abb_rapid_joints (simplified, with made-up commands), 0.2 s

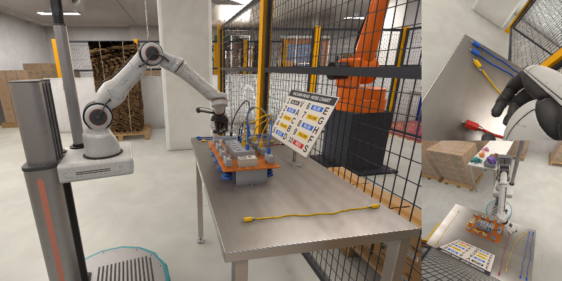R joints -6 38 91 -116 -53 95, 672 191 942, -1 0 -100, 34 94 0, 17, tips 24 40 154, 24 93 157, 9 62 105, -14 57 94, -30 56 85. Torso joints 588. Base. Camera 185 -1190 1368, 30 91 -28, 95 -32 -1
MoveAbsJ [-5.6,37.8,91.4,-116.2,-52.9,95.5], v10, fine, tool0;
g_MoveTo 16.9;
Set_thumb [24.2,39.6,154.3];
Set_index [24.1,93.4,156.7];
Set_middle [9.1,62.1,105.0];
Set_ring [-14.1,57.0,94.0];
Set_little [-30.0,55.6,84.5];
Set_torso [587.9];
Set_base [0.0,0.0,0.0];

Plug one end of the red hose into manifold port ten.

MoveAbsJ [-6.2,39.1,92.2,-115.1,-50.7,93.3], v30, fine, tool0;
g_MoveTo 17.0;
Set_index [23.8,93.8,156.5];
Set_middle [9.1,61.9,105.4];
Set_ring [-14.1,56.9,94.0];
Set_little [-30.4,55.7,84.9];
